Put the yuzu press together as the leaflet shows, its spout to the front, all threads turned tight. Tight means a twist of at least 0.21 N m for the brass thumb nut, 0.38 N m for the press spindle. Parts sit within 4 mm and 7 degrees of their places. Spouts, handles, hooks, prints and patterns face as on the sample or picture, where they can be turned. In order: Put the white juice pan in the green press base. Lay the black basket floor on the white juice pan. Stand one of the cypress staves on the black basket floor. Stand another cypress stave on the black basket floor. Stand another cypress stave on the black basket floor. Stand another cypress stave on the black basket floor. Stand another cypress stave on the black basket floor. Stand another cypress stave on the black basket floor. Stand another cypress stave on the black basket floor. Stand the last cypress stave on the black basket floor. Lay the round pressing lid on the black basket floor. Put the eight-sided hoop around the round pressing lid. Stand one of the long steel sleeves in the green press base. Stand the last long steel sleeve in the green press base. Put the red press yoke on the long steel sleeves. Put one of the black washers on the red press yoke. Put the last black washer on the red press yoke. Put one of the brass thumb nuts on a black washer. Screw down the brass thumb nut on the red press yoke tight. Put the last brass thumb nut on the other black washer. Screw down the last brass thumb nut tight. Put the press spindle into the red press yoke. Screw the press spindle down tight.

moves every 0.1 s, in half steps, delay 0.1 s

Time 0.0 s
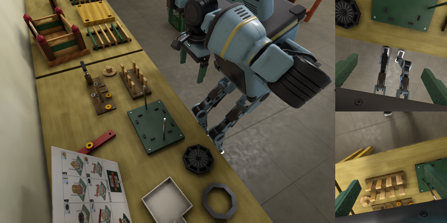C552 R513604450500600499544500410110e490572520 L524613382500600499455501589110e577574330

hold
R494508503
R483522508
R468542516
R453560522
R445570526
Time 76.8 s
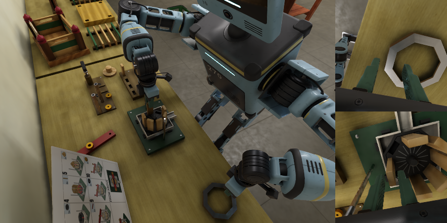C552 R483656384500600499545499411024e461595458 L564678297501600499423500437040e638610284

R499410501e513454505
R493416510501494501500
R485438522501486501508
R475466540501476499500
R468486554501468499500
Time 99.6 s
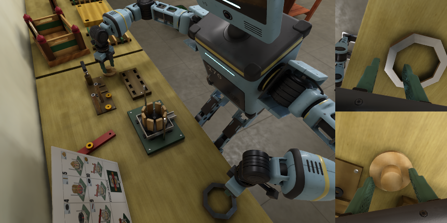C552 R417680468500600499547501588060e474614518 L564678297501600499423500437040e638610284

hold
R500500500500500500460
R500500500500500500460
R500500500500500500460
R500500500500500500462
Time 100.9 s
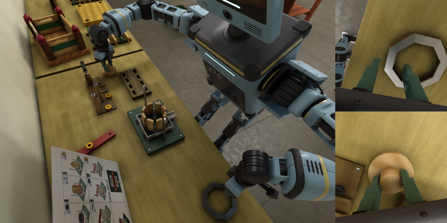C552 R417676467499600499547501588034e474613518 L564678297501600499423500437040e638610284

R534448428e484480477
R540450416500496500500e480476470
R543452411499494499500
R545454414499494499500
R547452415500496500500
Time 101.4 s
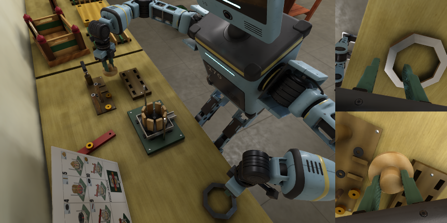C552 R427662446499600499543501590034e469608510 L564678297501600499423500437040e638610284

R550452415500496500500
R551452417500494500500e481472450
R552452418e481468444
R554452420500496500500e482468440
R557454420499494499500e485470440
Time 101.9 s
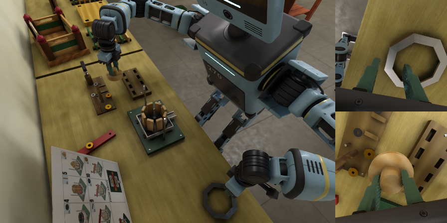C552 R441649423499600499539501592034e463601496 L564678297501600499423500437040e638610284

R558450421499494499500
R561452424500496500500
R563454424500496500500
R566456424500494500500e498466428
R568466426500494500500e501470425
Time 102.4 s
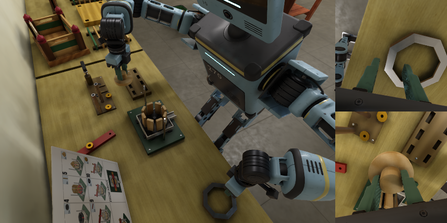C552 R457636402499600499535501594034e461592477 L564678297501600499423500437040e638610284

R573478426499494499500e504476425
R579490426499494499500e507480425
R580504428500494500500e510484423
R577524433500496500500e510496425
R570546440500496500500e508510432
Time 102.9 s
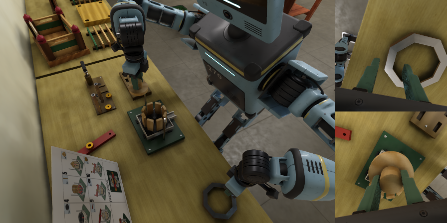C552 R475633384499600499530501595034e462588460 L564678297501600499423500437040e638610284

R558562454499496499500e505520446
R544566468
R525556482
R510542493500498500500
R503522497
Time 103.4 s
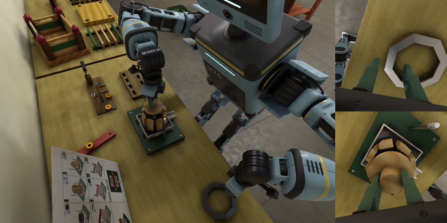C552 R489647373500600499528501596034e464593446 L564678297501600499423500437040e638610284

hold
hold
hold
R499502501
R500506500
R500508500
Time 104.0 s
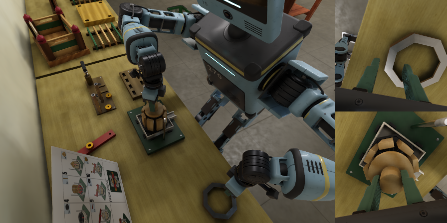C552 R489651373500600499527501596034e463595446 L564678297501600499423500437040e638610284

R500510500
R500510500
R501510501
R500510500
R500510500
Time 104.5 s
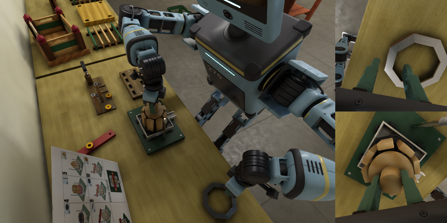C552 R489653373500600499527501596034e463596445 L564678297501600499423500437040e638610284

R500506500
hold
hold
R500518500
R500534500
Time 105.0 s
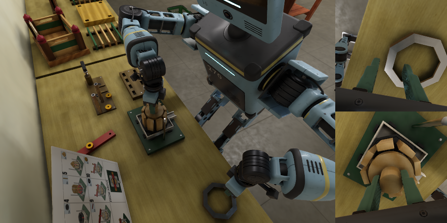C552 R489656373499600499527501596034e463597445 L564678297501600499423500437040e638610284

R500544500e497518497
R500546500e499516496
R501548501
R500544500
R500534500
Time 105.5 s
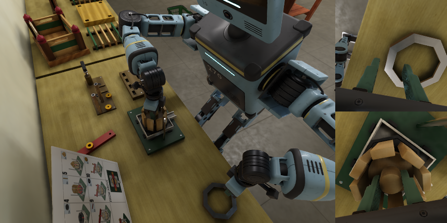C552 R489667373499600499527501596034e462602445 L564678297501600499423500437040e638610284

R500520500
R500508500
hold
hold
R500502500500500500512
hold
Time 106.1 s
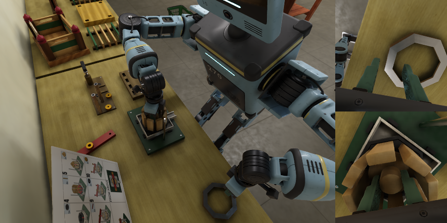C552 R489671373500600499527501596034e462605444 L564678297501600499423500437040e638610284

hold
hold
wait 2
R500480500 L499512501
R500458500 L499524501
R499436499 L499532501
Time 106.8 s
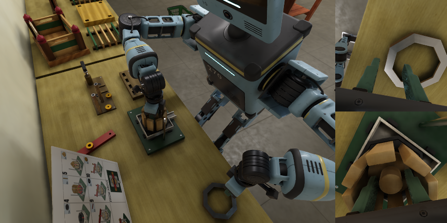C552 R489668373499600499527501596046e462603445 L564679297501600499423500437040e637610284

R494428500500500500496e505458509 L500532500
R474440505500502500500 L500526500
R451460512 L500516500500500500460
R426476520500504500500
R407486524500504500500 L499502501
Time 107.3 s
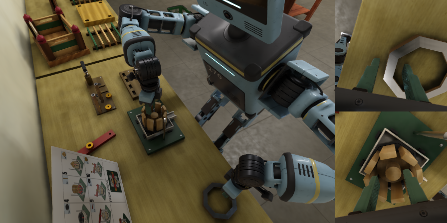C552 R484654374499600499528501596042e462596448 L564686297501600499423500437039e636611283

R400490525500504500500
R400490525500504500500e495498535
R400488525500504500500
R400488525500506500500
R400490525
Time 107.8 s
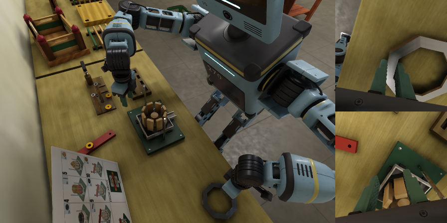C552 R455650382500600499532501595042e460598459 L563686297501600499423500437014e636611283

R400490525501504501500
R400488525500504503500
R404490524499504501500e500498494
R414492523500504500500
R429496517500504500500
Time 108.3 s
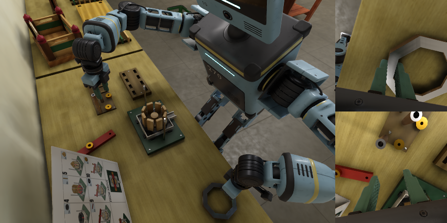C552 R431647388500600499536501593042e460599460 L563686297501600499423500437014e636611283

R456512511
R479522506
R493518501
hold
hold
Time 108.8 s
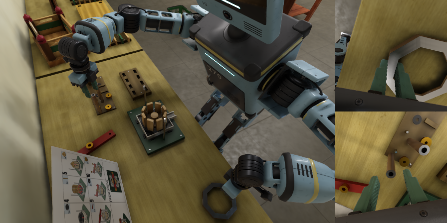C552 R420650391500600499537501593042e459601458 L563686297501600499423500437014e636611283

hold
L498480504
L492460512500502500500
L475444532500504500500
L459436552500504500500
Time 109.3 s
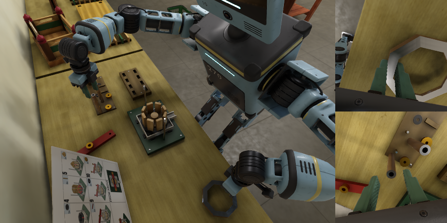C552 R421650391500600499537501593042e459601458 L562680299501600499422500437014e636610283

L451432565500504500500
L448432568500506500500e425450490
L448434568500506500500e419444496
L448434568500504500500e419444501
L450434566501504501500e422446510
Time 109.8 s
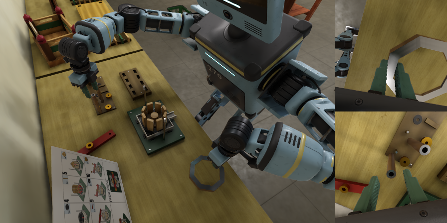C552 R421650391500600499537501593042e459601458 L547660318501600499419500441014e613596281

L450432566503506500500
L450432566500506500500
L448434568500506500500
L445442570e420450534
L442448573501504501500e419454540
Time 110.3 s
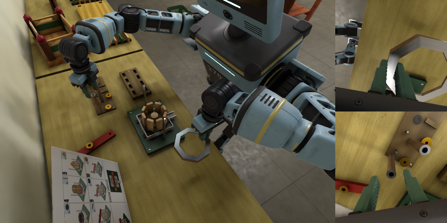C552 R421650391500600499537501593042e459601458 L533643336501600499417500445014e592582288

L439462579501506501500e415460547
L436476581500508500500e410468553
L435488583500508500500e409478558
L433496584501506501500e412488561
L435500585501506501500e416492565
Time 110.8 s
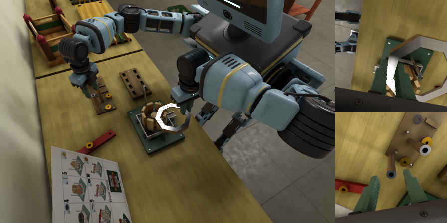C552 R420650391500600499537501593042e459601458 L518637356501600499414500450014e573575299

L436506584499506501500e421496568
L441522574500506503500e427508565
L450542563501504501500e440518553
L466560540
L481570521
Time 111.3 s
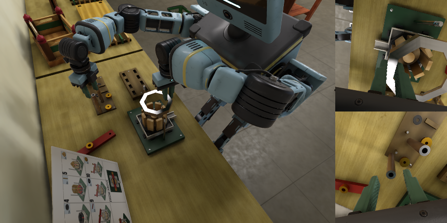C552 R420650391500600499537501593042e459601458 L502645377500600499411500454014e550577318

L493560507
L499544501
L500522500499502501500
hold
hold
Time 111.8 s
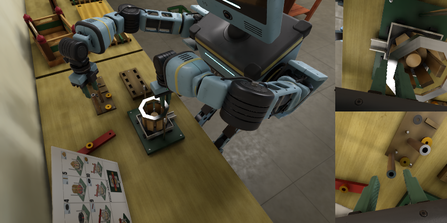C552 R420650391500600499537501593042e459601458 L501655378500600499411499454014e547582319

hold
L500500500
L500504500
L500508500
L500510500
L500508500501500501500
L500508500
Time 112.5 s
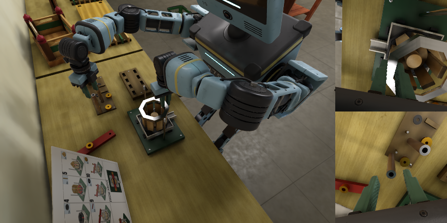C552 R420650391500600499537501593042e459601458 L501656378500600499411499454014e546583319

L500508500
L500510500
L500510500
L500510500
L500508500
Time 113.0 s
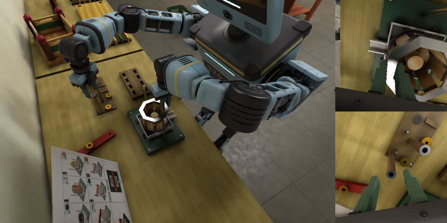C552 R420650391500600499537501593042e459601458 L501659378499600499411499454014e546584319

hold
L500502500
hold
hold
L500498500
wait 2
L500500500500500500510
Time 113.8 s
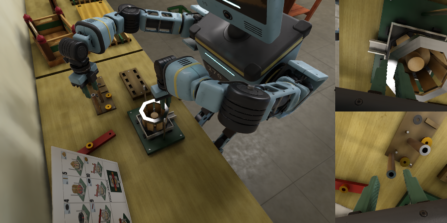C552 R420650391500600499537501593042e459601458 L501660378499600499411499454014e546585319

hold
hold
hold
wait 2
R500516500 L503482497
R500532500 L509468489
